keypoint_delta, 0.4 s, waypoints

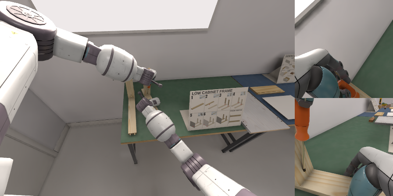R 38 718 627, -19 84 51, 94 1 34, 34, tips 22 20 153, 22 94 154, 9 55 79. L 19 515 673, -12 93 36, -32 30 -90, 10, tips 23 -44 152, 36 -76 155, 8 -73 153. Base. Head 2 46. Camera 1538, 0 72 70, 100 0 0

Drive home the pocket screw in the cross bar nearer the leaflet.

R500501500515500506487500496t501529494i504471493m500499501 L501497497506497506487501490t491476490i496514495m500509497 B500500500
